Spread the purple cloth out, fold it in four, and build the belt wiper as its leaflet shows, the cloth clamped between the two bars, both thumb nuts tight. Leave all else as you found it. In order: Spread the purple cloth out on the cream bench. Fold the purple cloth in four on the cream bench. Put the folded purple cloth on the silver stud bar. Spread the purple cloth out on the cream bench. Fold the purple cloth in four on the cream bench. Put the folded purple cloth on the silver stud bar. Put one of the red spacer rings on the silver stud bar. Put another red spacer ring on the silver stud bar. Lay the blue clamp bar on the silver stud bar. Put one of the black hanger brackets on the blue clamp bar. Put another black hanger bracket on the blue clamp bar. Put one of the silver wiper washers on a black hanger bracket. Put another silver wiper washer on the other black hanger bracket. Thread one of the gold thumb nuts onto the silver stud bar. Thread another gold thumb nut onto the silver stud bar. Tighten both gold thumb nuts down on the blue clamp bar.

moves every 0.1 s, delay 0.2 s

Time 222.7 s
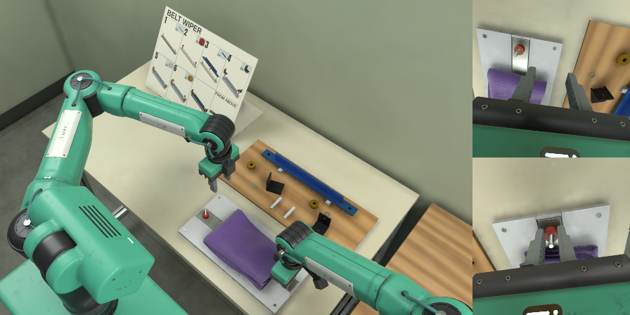C552 R533778366500600499434500425019e581680301 L490756434500600500566500575046e402701461

L542497543e534498494
L541498542
L536500538
L531503533
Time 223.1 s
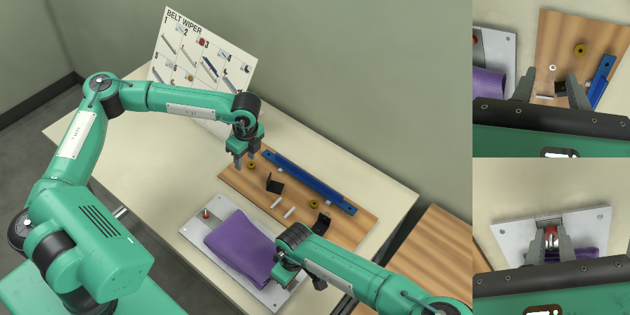C552 R533779365500600500434500425019e581680301 L507755452500600500566501575046e415700459

L529507530
L526511527501500500500
L521513522
L516512516
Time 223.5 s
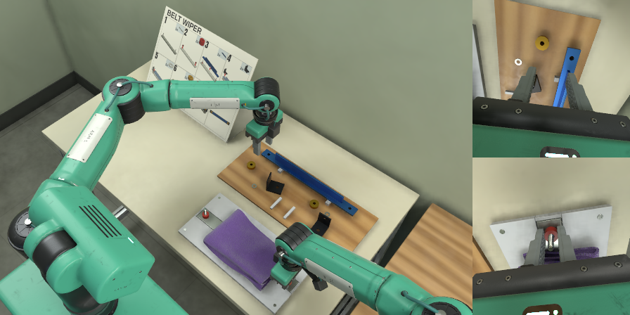C552 R533779365500600500434500425019e581680301 L519757466500600499566501575046e427703455

L508507508
hold
L499499500
hold
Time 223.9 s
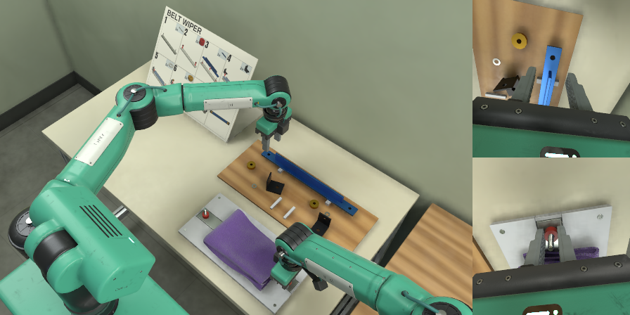C552 R533779365500600500434500425019e581680301 L523761470499600500566500575046e432704454

R499500500500500500513
hold
hold
hold
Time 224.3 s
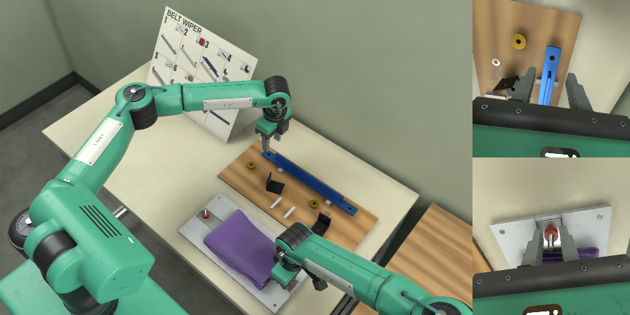C552 R533779366500600500434500425032e581680301 L523761471500600500566500575046e432704454

R499497499
R500488499
R500477499
R499464500
R500457501500500500514e495479487
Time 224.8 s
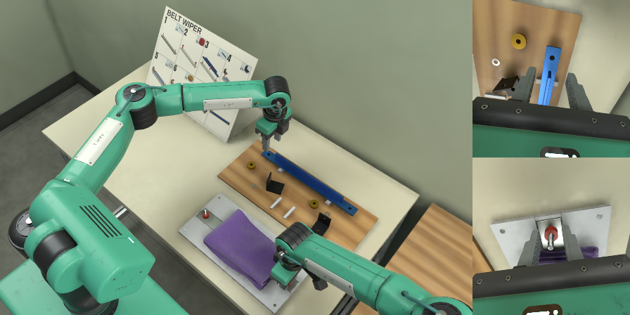C552 R533775365500600500434500425032e580678299 L523761471500600500566500575046e432704454

R504458505
R510467511
R519480521
R527491530
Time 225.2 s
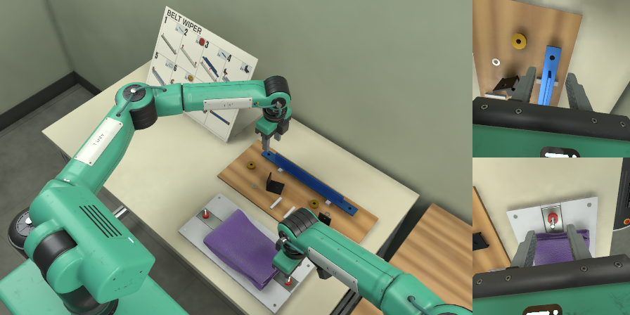C552 R535759368500600500434500425046e579670294 L523761470500600500566500575046e432704454

R533497537e498506521
R537498542500501499500
R539498545
R539497545
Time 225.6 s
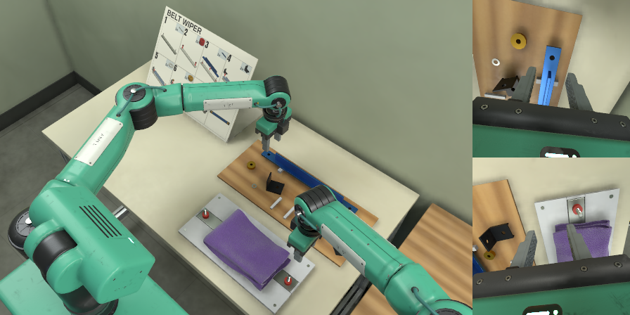C552 R546756380499600499434499425046e578672301 L523761471500600500566500575046e432705454

R540498544e495512533
R539498543e493512535
R535500539e492514534
R530502535 L499499499
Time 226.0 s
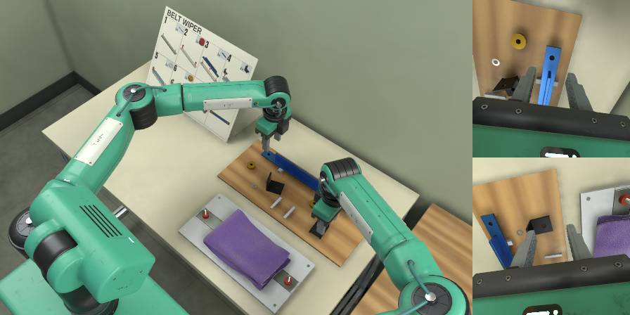C552 R562755399500600499433499425046e576677313 L523761471500600500566500575046e432704454

R527507530
R525511528
R520513522
R515512517
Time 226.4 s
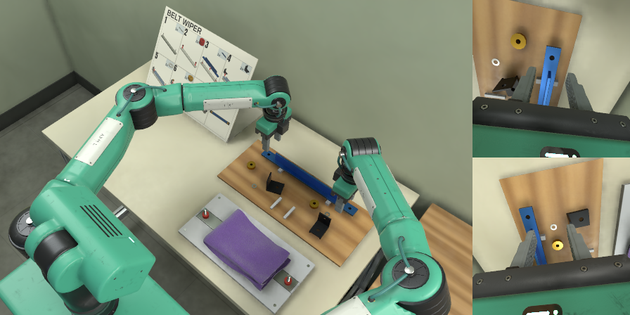C552 R575757414500600500433500425046e572683325 L523761471500600500566500575046e432704454

R508507509
hold
hold
R499499498500500500500
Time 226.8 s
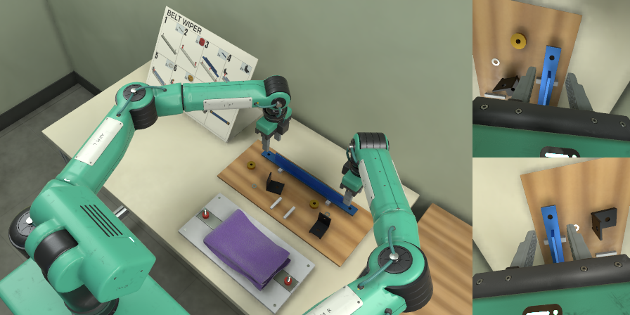C552 R581761420500600500433500425046e571687330 L523761471500600500566500575046e432704454

hold
R500501499 L499501500
R500507499 L498507501
R501514498 L497515502
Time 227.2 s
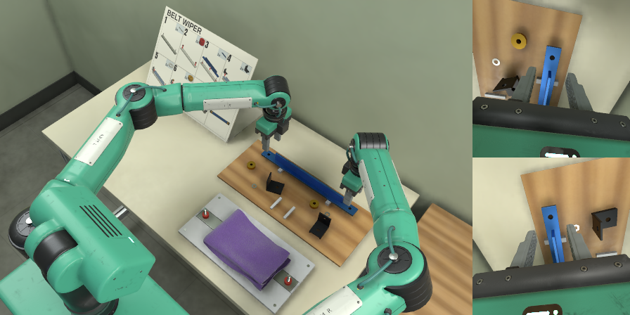C552 R580761420500600500433500425046e571688330 L523761471500600500566500575046e432704454

R502521497 L496522503
R502524497 L495525503
R501525497 L496524502
R500522498 L498521500
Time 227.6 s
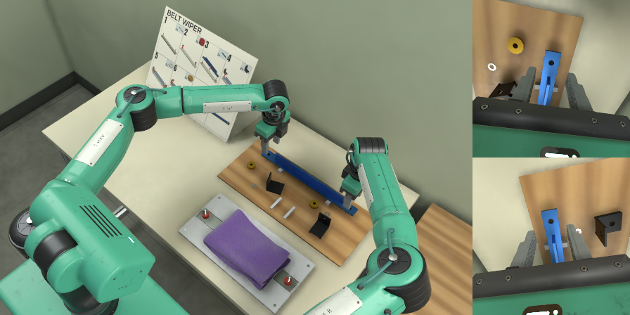C552 R581768420500600500433500425046e572692330 L522768472500600500566500575046e431709454

R500517499e498511507 L499517499
R499512499e497506507 L499512499500500499500
Re498504505 L499506499
hold
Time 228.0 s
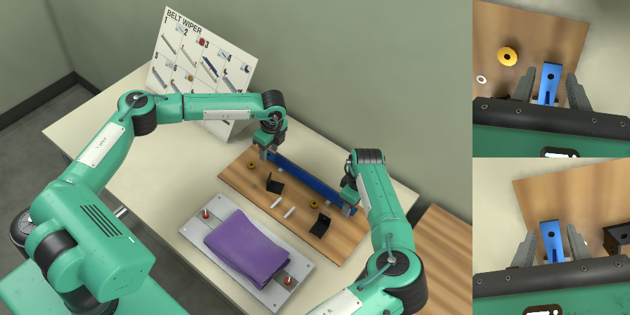C552 R582777419500600499433500425046e572695331 L522776472500600500566500575046e431712454

R499499499
hold
R500499499500500500460 L499498499500500500460
R499499499500500500460 L499498499500500500460
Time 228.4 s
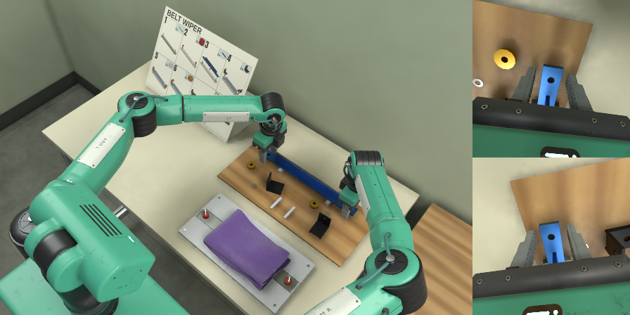C552 R582778419500600500433500425046e572695331 L522778472500600500566500575046e431713454

R499499499500500500460 L499499499500500500460
R499499499500500500472 L499499499500500500490
L499499499500500500490
L499499499500500500490
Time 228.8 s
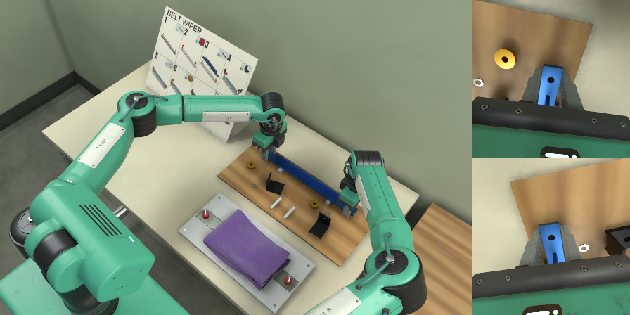C552 R582778419500600500433500425028e572695331 L522777472500600500566500575028e431713454

R499497499 L500497499
R499489499 L500489499
R499478499 L499478499
R498465498 L498465498
R495459494 L495459494
R487464485 L487465485
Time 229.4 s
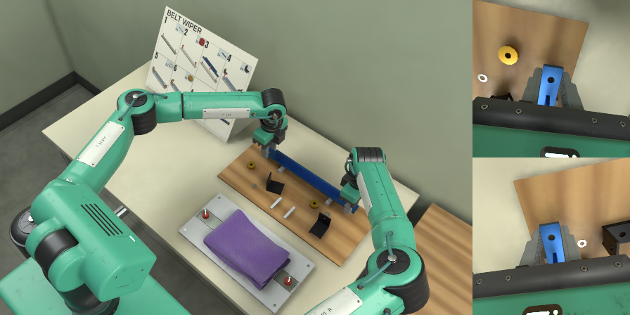C552 R582770419500600499433500425028e572692330 L522770472500600500566500575028e430709455

R478476476 L478477476
R469487468e507481474 L470488467
R463495463 L464495461e469495509
R460498458 L461499457e468496508
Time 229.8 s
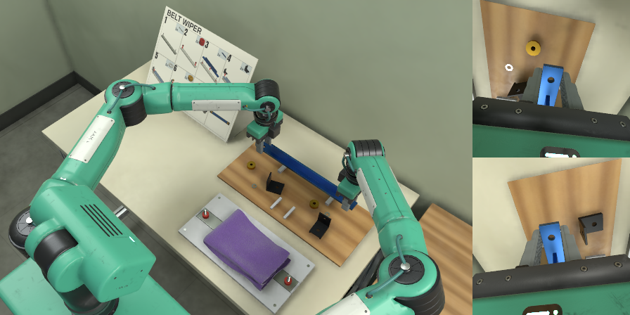C552 R574760410501600500433500426028e574682321 L514760463500600500566499575028e421704457

R459499457 L461500455
R459499457 L461500455
R461499460 L463500458
R465499466500499501500 L468500463499500500500
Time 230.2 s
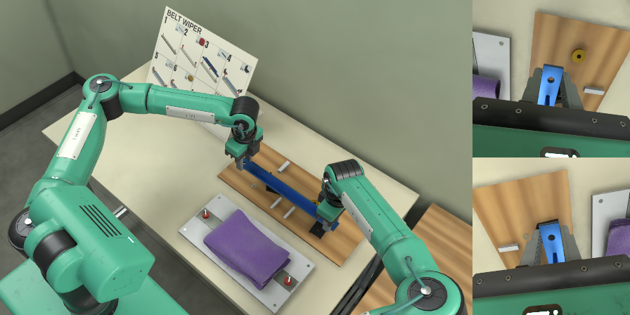C552 R556760391501600500433500426028e578676308 L496760443500600501566499575028e407702460

R469500470e501494486 L472501467
R471502473e501495489 L475502470
R473503474e501497491 L477503471
R476503478e501499493 L480503474
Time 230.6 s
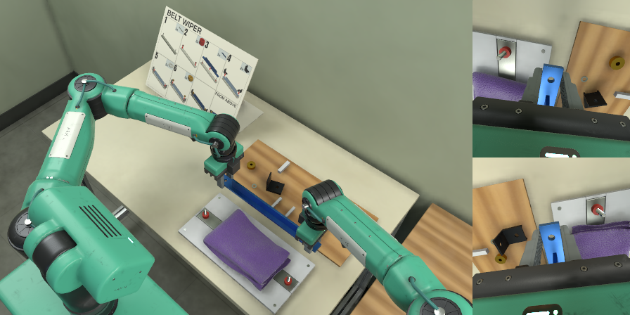C552 R545760379501600499433500426028e578673300 L486761432500600500566500575028e399703461

R481503483e501500495 L484503479
R488501491 L492501488
L498500494
hold
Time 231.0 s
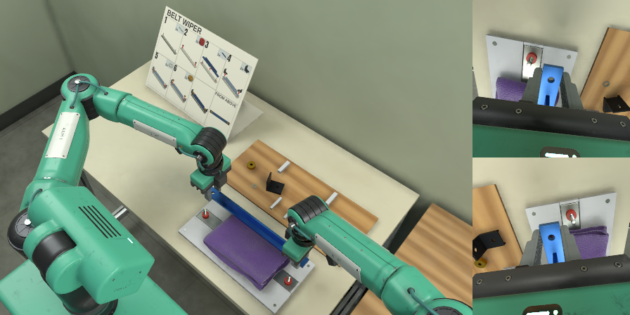C552 R538762372501600499433500426028e579672297 L479762424500600500566500575028e396703461

hold
R492503494 L494502491
R486507486 L488506485
R485510484 L486509483e496503500
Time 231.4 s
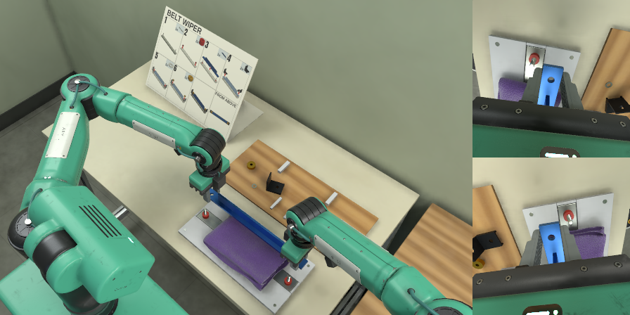C552 R537763370501600499433500426028e579672297 L478763422499600500566500576028e395704461

R489511487 L489511487
R494513493 L494512493
R497513497500499501500 L497512497
R499511499 L500510499
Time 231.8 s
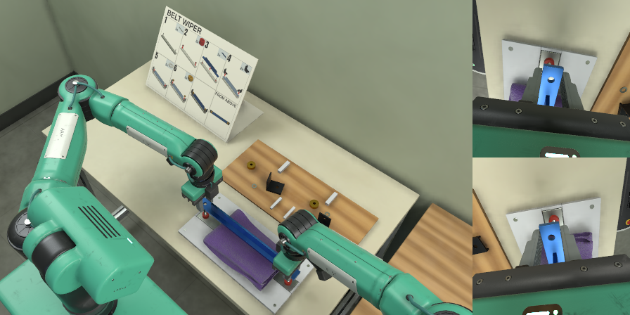C552 R533768366501600499433500426028e580674297 L474767418500600500566500575028e394705461

R500509499 L500509499
R499510499e500504506 L500511499
R499512499 L499512499
R499512499 L499511500
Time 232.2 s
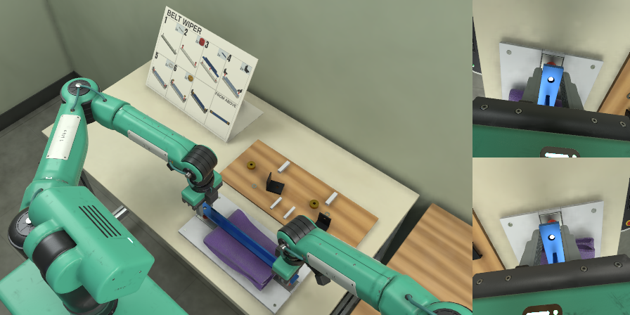C552 R533773365500600499433500426028e580677298 L474773418500600500566500575028e394708461

R499509499 L500509500
R499505499 L500505499
R499502499
hold
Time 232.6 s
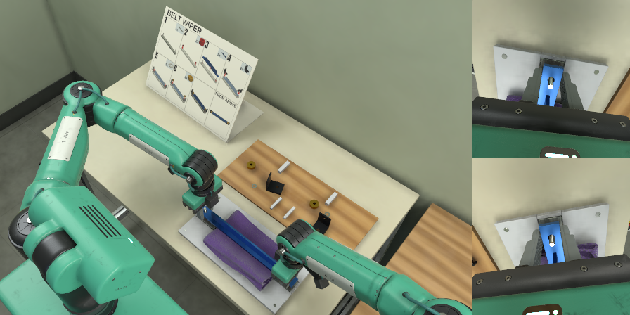C552 R533776365500600499433500426028e580678300 L474776418500600500566500575028e394710461

hold
hold
R499501499500499500514 L500501499500500500514
hold
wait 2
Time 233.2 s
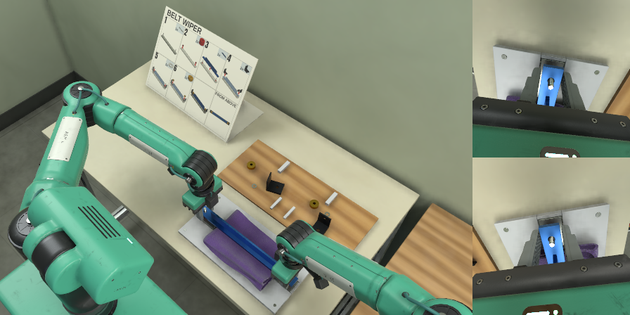C552 R533777365500600499433500425042e580679300 L474777418500600500566500575042e394710461

R499494499 L499492499
R500485499 L499482499
R500473499 L499470500
R500463499e496482488 L500460500e498478499
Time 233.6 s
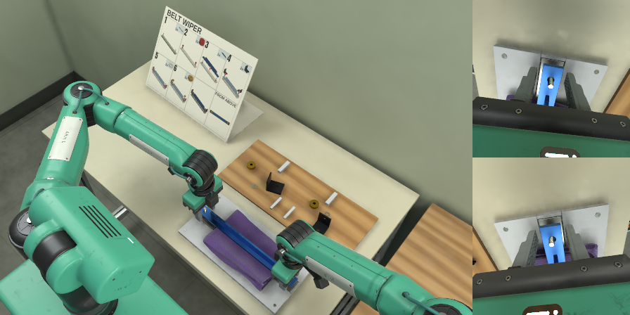C552 R533774365500600499434500425042e580677299 L474774418500600500566500575042e394709461

R502460502500500500488e495481489 L506459503500505500488
R507465508e495486494 L515467507500514500500
R514475516 L527479513500524500500
R521486524500499500500 L540488519500533500500
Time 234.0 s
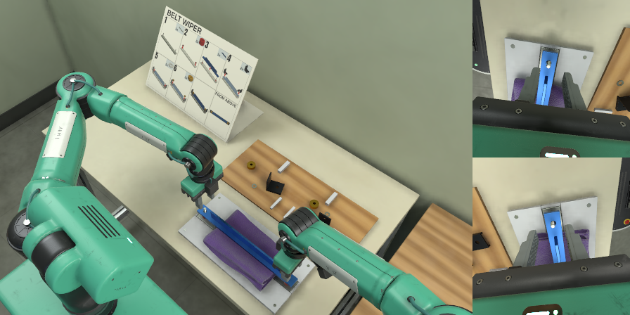C552 R534759367500600500434500425030e579670294 L477758419500600500572500569030e395701461

R527493531500498500500 L548494523501540500500
R532495538500498500500e499507521 L553495525501545500500
R535494541500498500500e497506526 L553495525501546500500
R537494543500497499500e496507528 L550496524500543500500
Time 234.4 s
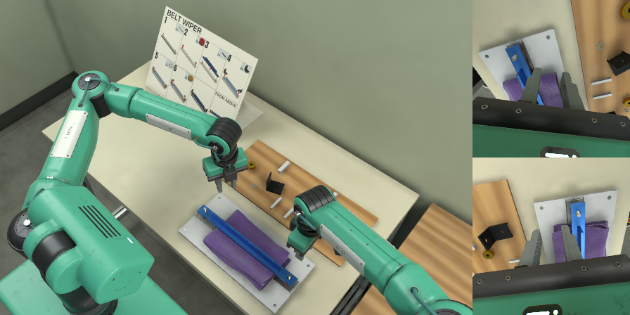C552 R545755380500600499435499424030e578671299 L495755429500600500598500522030e409701460

R535495541e496509528 L545501522500535500500
R533495539501498499500e496512528 L540507520501526500500
R527495532501498500500e495509525 L533511516501516499500
R520496523 L525513512501507499500
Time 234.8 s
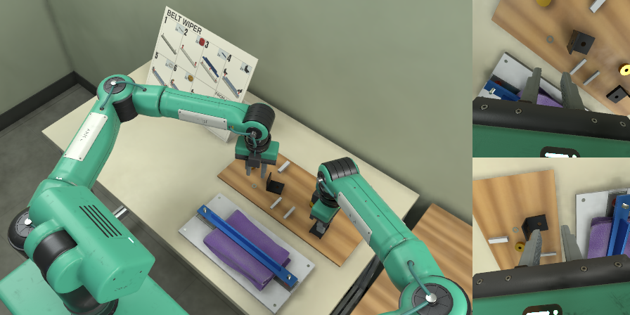C552 R560753397500600499438499422030e576675310 L515755439499600499596501471030e424702456

R512497514 L516511507
L506506503
R500499501
hold
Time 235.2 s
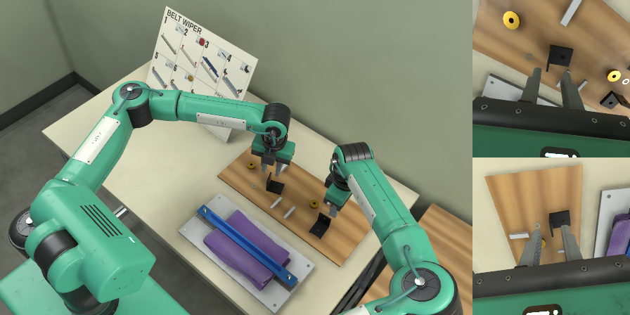C552 R566752404499600500439499421030e575676315 L522759443500600500594500465030e431704454

hold
hold
R494507504 L498508502500500500494
R488514509 L497516504
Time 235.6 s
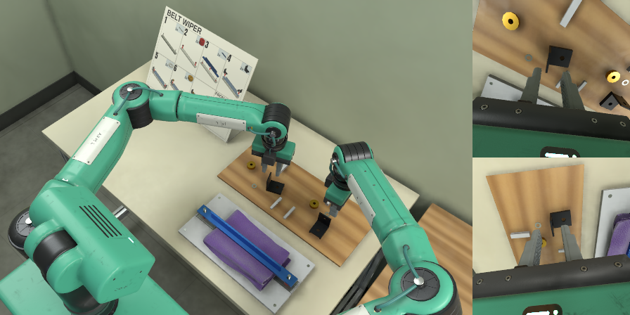C552 R566752404500600500439500421030e575676315 L522759443500600500594500465030e430704454

R485518512 L496523504
R486516511 L497525502
R491509506 L498524500
R496503501 L499519499
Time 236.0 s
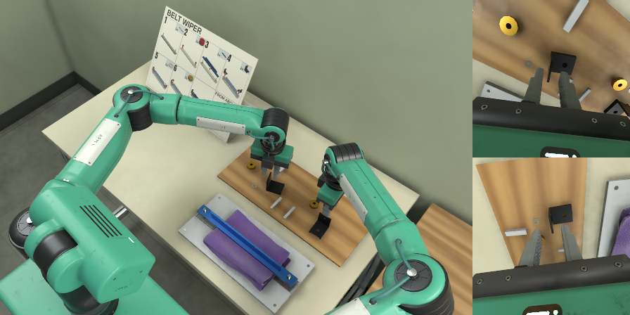C552 R560759409500600500439500421030e573679320 L521769445500600500594500465024e430708455

L499511499
hold
hold
hold
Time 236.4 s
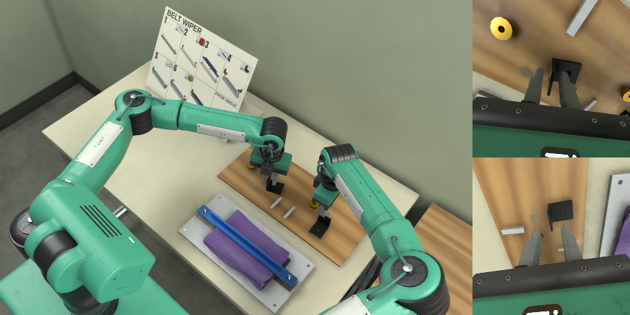C552 R560760409500600500439500421030e573680321 L521774445500600500594500465024e430711455

R501507499500500500494 L499499499500500499476
R502516498
R502523498
R501524499 L500498499
R500523499 L500489499
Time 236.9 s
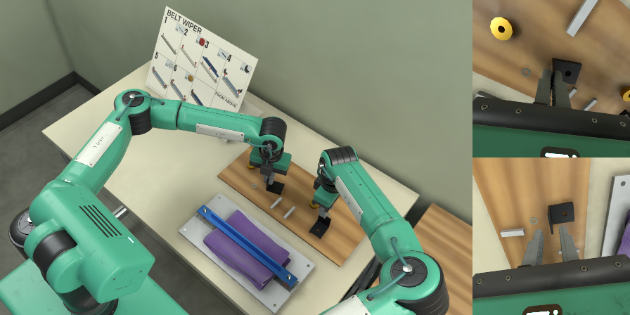C552 R561765409500600500439500421024e574683322 L521773445501600500594499465003e429711455

R500519499 L499476500
R499511498 L499460500500500500500
L499450499
L498446499
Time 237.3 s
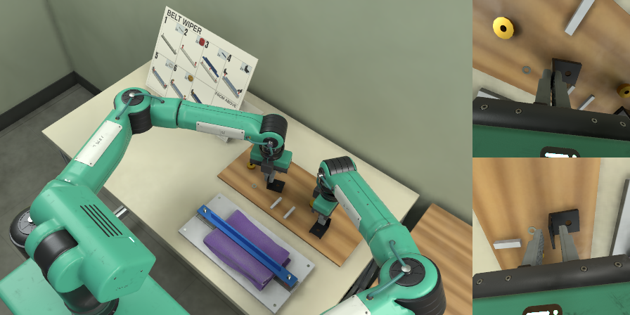C552 R561773409500600499439499421024e574687323 L521767445501600500594499465003e429707455

L493450497500501501500
L482463493500504500500
L469476488500507500500e476488507
R499499500 L456487483500510500500e466493510
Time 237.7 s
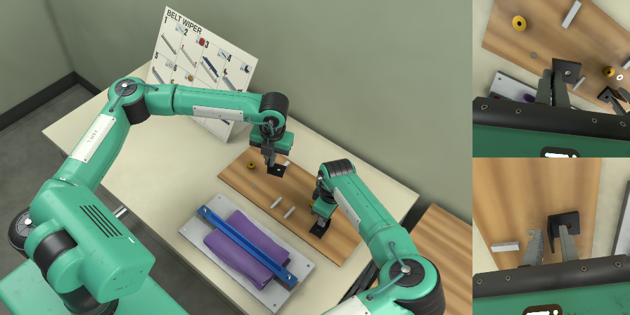C552 R561774409500600500439500421024e574687323 L519747444500600500593500464003e426698455

L449495479499512501500e462497510
L444499477499513501500
L443499477499513500500
L445499478500512500500
